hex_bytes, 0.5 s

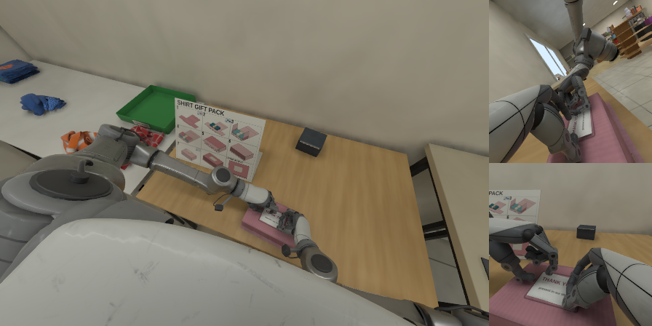R 139 653 166, -46 82 34, 49 -8 87, 0, tips 19 45 118, 21 58 120, 7 49 68, -11 47 60. L 88 633 194, 41 90 -17, -88 44 20, 16, tips 16 -25 122, 18 -69 124, 7 -47 80, -11 -43 71. Base. Head 21 56. Camera 706, 0 83 56, 100 0 0

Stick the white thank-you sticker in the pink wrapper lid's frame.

800800800800800800FFF8008008008008008008008008008008008007ED8757B2800800800E508157CE800800800800800800800800800800800800800800800
